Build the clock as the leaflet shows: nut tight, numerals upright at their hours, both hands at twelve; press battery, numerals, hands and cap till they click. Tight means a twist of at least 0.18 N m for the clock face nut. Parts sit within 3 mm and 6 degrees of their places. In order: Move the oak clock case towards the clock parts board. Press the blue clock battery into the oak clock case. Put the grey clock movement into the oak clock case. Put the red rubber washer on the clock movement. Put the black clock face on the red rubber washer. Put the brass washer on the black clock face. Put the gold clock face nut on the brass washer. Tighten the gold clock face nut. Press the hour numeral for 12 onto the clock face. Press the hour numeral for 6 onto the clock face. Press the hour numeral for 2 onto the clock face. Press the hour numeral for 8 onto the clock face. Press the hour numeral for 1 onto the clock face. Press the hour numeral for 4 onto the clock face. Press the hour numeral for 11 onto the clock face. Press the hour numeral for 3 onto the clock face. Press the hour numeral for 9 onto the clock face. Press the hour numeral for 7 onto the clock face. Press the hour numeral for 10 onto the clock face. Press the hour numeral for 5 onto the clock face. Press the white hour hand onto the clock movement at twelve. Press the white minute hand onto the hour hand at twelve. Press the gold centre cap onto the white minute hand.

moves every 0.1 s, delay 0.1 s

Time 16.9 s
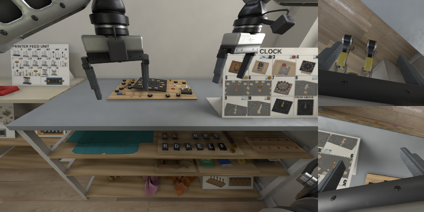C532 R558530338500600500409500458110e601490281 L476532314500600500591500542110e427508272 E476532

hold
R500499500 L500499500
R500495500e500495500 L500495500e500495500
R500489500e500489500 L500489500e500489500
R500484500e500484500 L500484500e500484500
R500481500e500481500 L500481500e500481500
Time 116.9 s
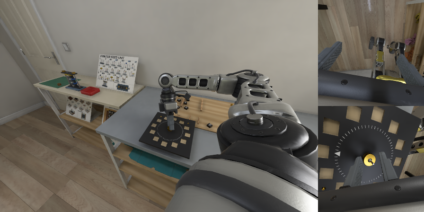C535 R513593339510593466522465409034e575538333 L393531226500600500565500576110e398505161 E451534

R500501499504452517500
R500501500504451515500
R499501501505451513500
R500501501505451511500
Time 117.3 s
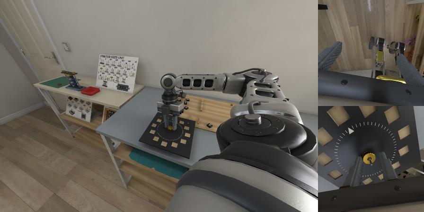C535 R513594339506597478584483449033e579536330 L393531226500600500565500576110e398505161 E451534

R500500501506450510500
R500500501506450509500
R500500501506451507500
R500500501506457505500
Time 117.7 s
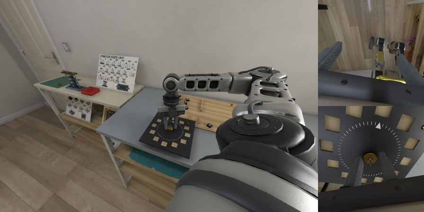C535 R513594339503599490598499521033e581534328 L393531226500600500565500576110e398505161 E451534

R500500501505465503500
R499501501504475502500
R500503501502486501500
R500503500501494500500
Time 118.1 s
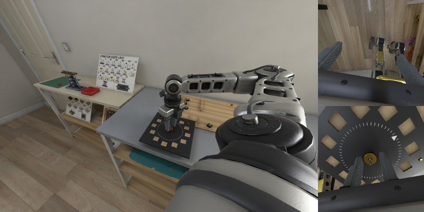C535 R513594340500600499573500568033e583532327 L393531226500600500565500576110e398505161 E451534

hold
R500501499500500500467
hold
R500500500
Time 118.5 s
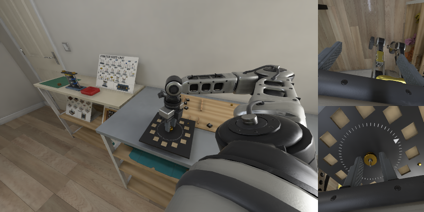C535 R513595339500600500569500572025e583532327 L393531226500600500565500576110e398505161 E451534

hold
hold
hold
R500500500500509500500
R500500500500519500500
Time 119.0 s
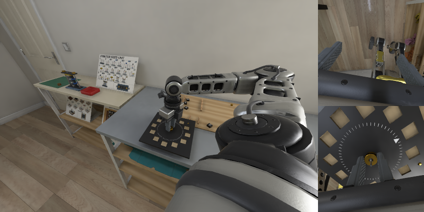C535 R513595339500600500571500571025e583532327 L393531226500600500565500576110e398505161 E451534

R500500500500530500500
R500500500500541500500
R500500500500550500500
R501500500500556500500
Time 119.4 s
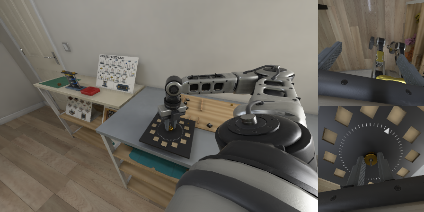C535 R513595339500600500597500526025e583532327 L393531226500600500565500576110e398505161 E451534

R501500500500558500500
R500500500500558500500
R500500500500558500500
R500500500500558500500
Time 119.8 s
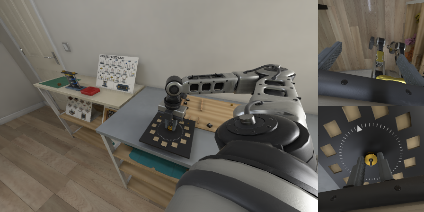C535 R513595339500600500582500443025e583532326 L393531226500600500565500576110e398505161 E451534

R500500500500558500500
R500500500500558500500
R500501500500558500500
R500501500500558500500
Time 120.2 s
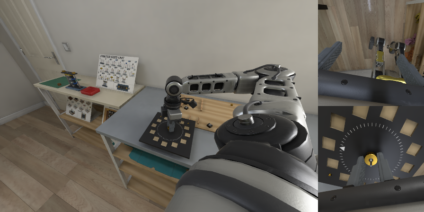C535 R513595339500600500519500402025e583531326 L393531226500600500565500576110e398505161 E451534

R500500500500558500500
R500500500500558500500
R500501500500558500500
R500501500500558500500
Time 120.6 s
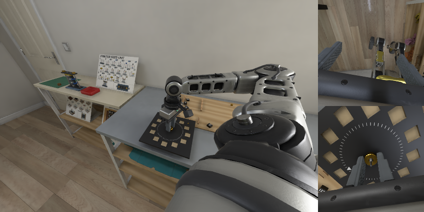C535 R513595339500600500428500431025e583531327 L393531226500600500565500576110e398505161 E451534

R500501500500558500500
R500501500500558500500
R500501500500558500500
R500501500500558500500e501502501
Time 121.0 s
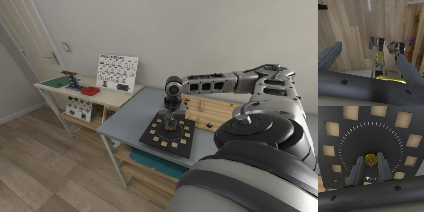C535 R513595339500600500401500511025e583531327 L393531226500600500565500576110e398505161 E451534

R500501500500558500500
R500501500500557500500
R500501500500553500500
R500501500500546500500
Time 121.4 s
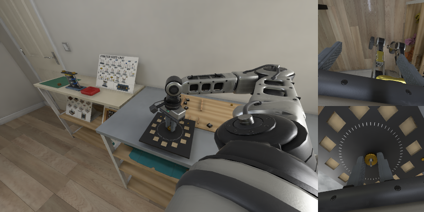C535 R513595339500600500444500583025e583532327 L393531226500600500565500576110e398505161 E451534

R500501500500534500500
R500501500500522500500
R500501500500511500500
hold
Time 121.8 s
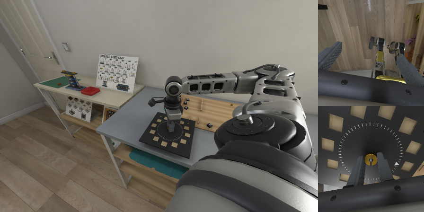C535 R513595339500600500485500599025e583532327 L393531226500600500565500576110e398505161 E451534

hold
R501501500500499500515
R501501500500499500508
hold
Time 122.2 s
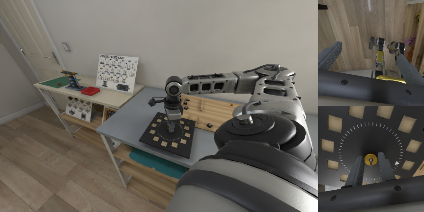C535 R513595339500600500487500599040e583531327 L393531226500600500565500576110e398505161 E451534

hold
R499499500500499500500
R499499500500492500500
R500500500500483500500
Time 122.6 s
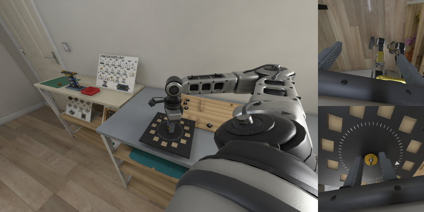C535 R513595339500600500487500599033e583531327 L393531226500600500565500576110e398505161 E451534

R500500500500471500500
R500500500500460500500
R500500500500452500500
R500500500500446500500
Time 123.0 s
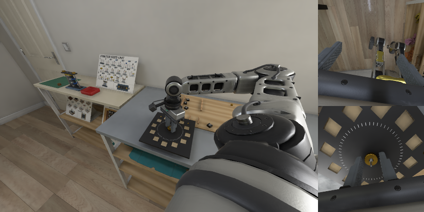C535 R513595339500600500439500580033e583531327 L393531226500600500565500576110e398505161 E451534

R500500500500444500500
R500500500500443500500
R500500500500443500500
R500500500500444500500e500503501
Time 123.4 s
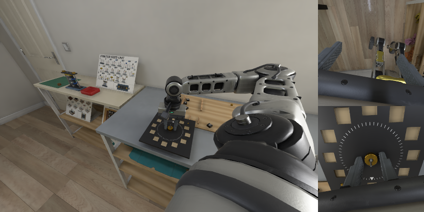C535 R513595339500600500400500507033e583531327 L393531226500600500565500576110e398505161 E451534

R500500500500444500500
R500500501500443500500
R500500500500443499500
R500500500500444500500
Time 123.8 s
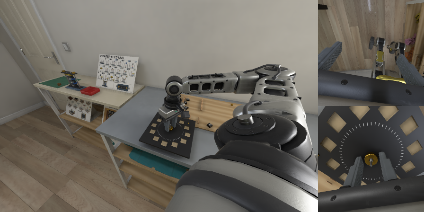C535 R513595340500600500430500429033e583531326 L393531226500600500565500576110e398505161 E451534

R500500500500444500500
R501500500500443500500
R500500500500443500500
R500500500500444500500
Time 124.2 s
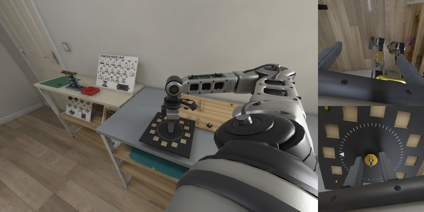C535 R513595339500600500508500400033e583531327 L393531226500600500565500576110e398505161 E451534

R500500500500443500500
R500500500500443500500
R500500500500444500500
R500500500500444500500
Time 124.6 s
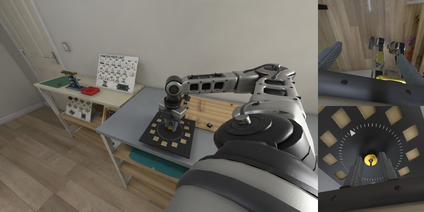C535 R513595339500600500581500441033e583531327 L393531226500600500565500576110e398505161 E451534

R500500500500443500500
R500500500500444500500
R500500500500449501500
R500500500500456501500
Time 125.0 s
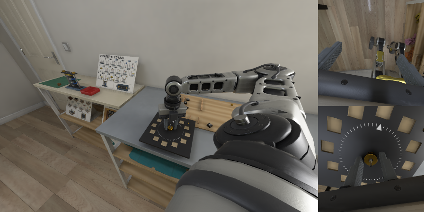C535 R513595339500600500598500521033e583531327 L393531226500600500565500576110e398505161 E451534

R500500500500468500500
R500500500500480500500
R500500500500490500500e500504500 Le500499500
R500500500500497500467
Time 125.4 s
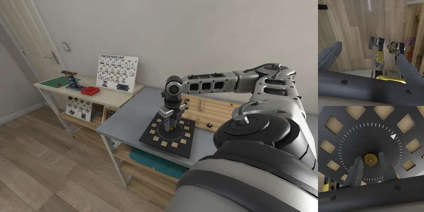C535 R513595339500600500580500560033e583531327 L393531226500600500565500576110e398505161 E451534

hold
hold
hold
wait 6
R501501500500508500500
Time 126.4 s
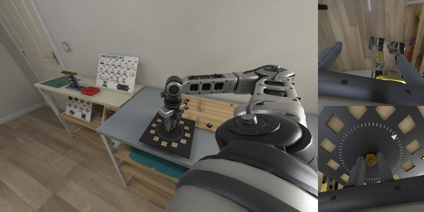C535 R513595339500600500579500561025e583532327 L393531226500600500565500576110e398505161 E451534

R501501500500518500500
R501501500500529500500
R500501500500540499500
R500501500500549499500
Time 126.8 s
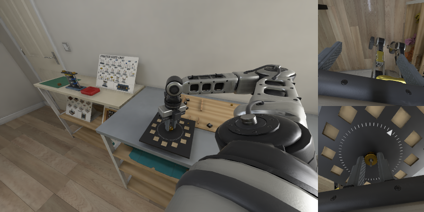C535 R513595339499600500592501539025e584532326 L393531226500600500565500576110e398505161 E451534

R501501500500554500500
R501501500500556500500
R500501500500556500500
R500501500500557500500
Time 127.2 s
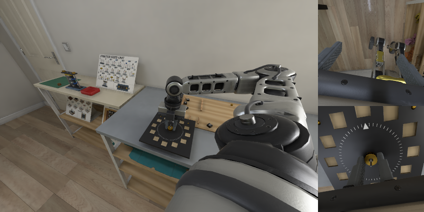C535 R513595339500600500596500472025e584532326 L393531226500600500565500576110e398505161 E451534

R500501500500557500500
R500501500500557500500
R500501500500556500500
R500501500500556500500
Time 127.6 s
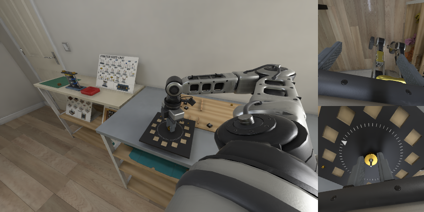C535 R513595339500600500531500405025e583531326 L393531226500600500565500576110e398505161 E451534

R500501500500557500500
R500501500500557500500
R500501500500557500500
R500501500500557500500
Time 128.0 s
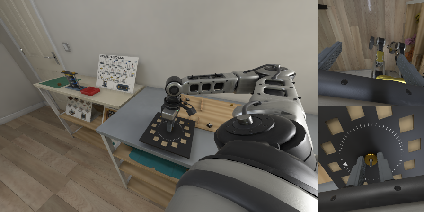C535 R513595339500600500448500415025e583531327 L393531226500600500565500576110e398505161 E451534

R500501500500556500500
R500501500500556500500
R500501500500557500500
R500501500500557500500
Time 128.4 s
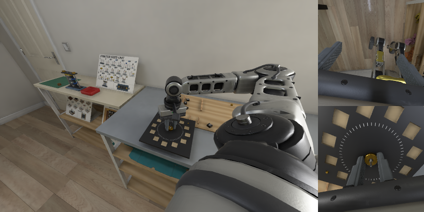C535 R513595339500600500404500473025e583531327 L393531226500600500565500576110e398505161 E451534

R500501500500557500500e501502500
R500501500500557500500
R501501500500556500500
R501501500500551500500
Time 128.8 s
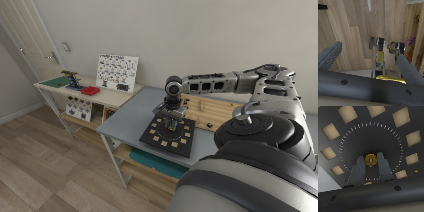C535 R513595339500600500417500556025e583531327 L393531226500600500565500576110e398505161 E451534

R501501500500543500500
R500501500500532500500
R500501500500521500500
R501501500500510500500
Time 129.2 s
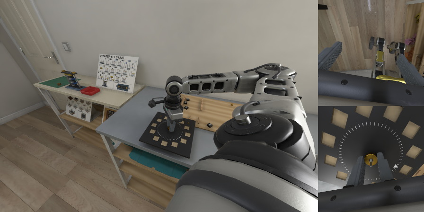C535 R513595339500600500478500598025e583531326 L393530226500600500565500576110e398505161 E451534

R501501500500503500500
hold
hold
R501501500500500500515
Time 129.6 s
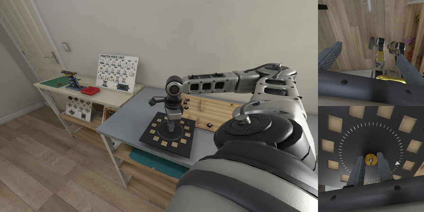C535 R513595339500600500488500599025e584531326 L393530226500600500565500576110e398505161 E451534

R501501500500500500508
R500501500
hold
R500500500500495500500
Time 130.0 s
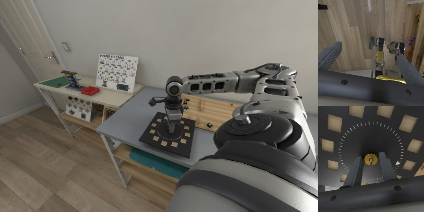C535 R513595339500600500488500599033e584531326 L393530226500600500565500576110e398505161 E451534

R500500500500488500500
R500500500500477500500
R500500500500465500500
R500500500500455500500
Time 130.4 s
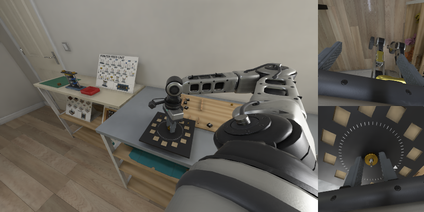C535 R513595339500600500462500593033e583531326 L393530226500600500565500576110e398505161 E451534

R500500500500448500500
R500500500500445500500
R500500500500444500500
R500500500500444500500
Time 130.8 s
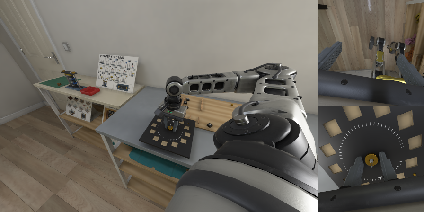C535 R513595339500600500408500539033e583531326 L393530226500600500565500576110e398505161 E451534

R500500500500443500500
R500500500500443500500
R500500500500444500500
R500500500500444500500
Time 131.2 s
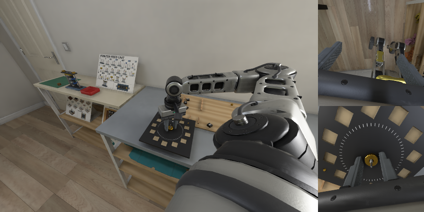C535 R513595339500600500411500455033e583530326 L393530226500600500565500576110e398505161 E451534

R500500500500443500500
R500500500500443500500
R500499501500443500500
R500499501500443500500
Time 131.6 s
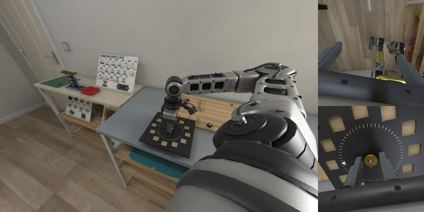C535 R513595339500600500476500403033e583530326 L393530226500600500565500576110e398505161 E451534

R500500500500444500500
R500501499500444500500
R500500500500443500500
R500500500500443500500
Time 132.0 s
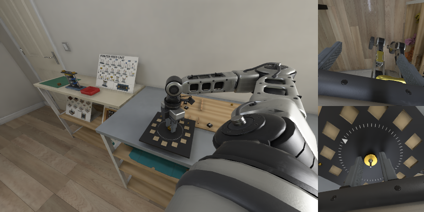C535 R513595339500600500558500418033e583530327 L393530226500600500565500576110e398505161 E451534

R500500500500444500500
R500500500500444501500
R500500500500443501500e501503500
R500500500500446500500
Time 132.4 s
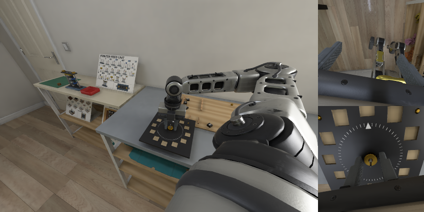C535 R513595339500600500600500490033e583530326 L393530226500600500565500576110e398505161 E451534

R499499500501452500500
R500500500500462500500
R500500500500474500500
R500500500500485500500
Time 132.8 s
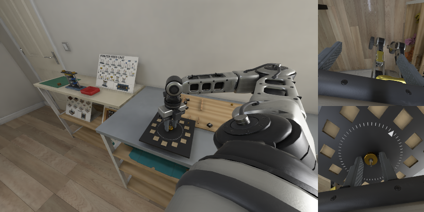C535 R513595339500600500587500549033e583531326 L393530226500600500565500576110e398505161 E451534

R500500500
R500500500500499500467
hold
hold
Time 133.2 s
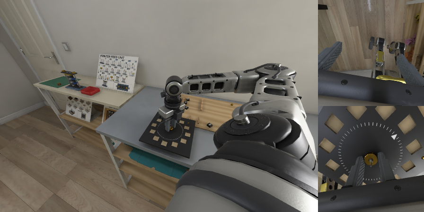C535 R513595339500600500579500561029e583531326 L393530226500600500565500576110e398505161 E451534

hold
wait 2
R500500500500508500500
R500500500500518500500
R500500500500529500500
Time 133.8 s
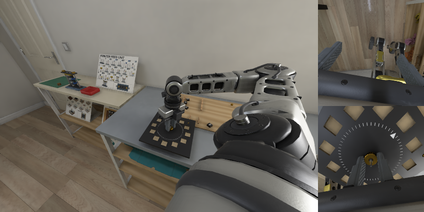C535 R513595339500600500584500554025e583531326 L393530226500600500565500576110e398505161 E451534

R500500500500540500500
R500500500500549500500
R500500500500554500500
R500501500500556500500
